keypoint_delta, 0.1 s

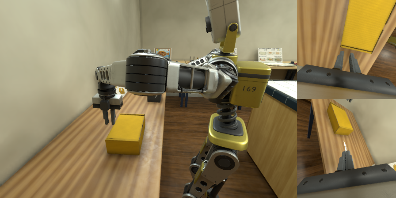R 110 334 965, -72 48 -50, -64 -74 21, 0. L -171 342 544, -3 100 0, 100 3 -9, 18. Base. Camera 517, 0 40 92, 100 1 0

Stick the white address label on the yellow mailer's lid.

R481501473497495499503502496 L500500500500500500500500500 B500500500
